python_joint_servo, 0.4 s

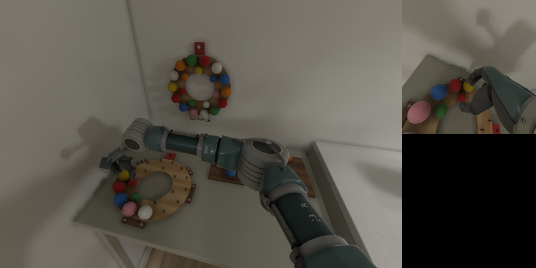R joints 82 7 -85 76 72 -56 15, 582 201 91, 0 0 -100, 56 83 0, 52, tips 15 13 125, 23 80 126, 6 80 126, -10 40 66, -21 39 58. Torso joints 670. Base. Head -7 36. Camera 141 -12 558, 81 -11 -58, -13 -99 0
arm.servo_j([1.434, 0.116, -1.476, 1.323, 1.259, -0.981, 0.260])
arm.gripper.move(0.052)
arm.move_thumb(0.015, 0.013, 0.125)
arm.move_index(0.023, 0.080, 0.126)
arm.move_middle(0.006, 0.080, 0.126)
arm.move_ring(-0.010, 0.040, 0.066)
arm.move_little(-0.021, 0.039, 0.058)
torso.move(0.670)
base.move(0.000, 0.000, 0.000)
head.move(-0.130, 0.620)

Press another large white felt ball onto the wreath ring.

arm.servo_j([1.438, 0.340, -1.466, 1.462, 1.241, -0.991, 0.325])
arm.gripper.move(0.053)
arm.move_thumb(0.015, 0.012, 0.125)
arm.move_index(0.023, 0.081, 0.126)
arm.move_middle(0.006, 0.081, 0.126)
arm.move_little(-0.021, 0.039, 0.060)
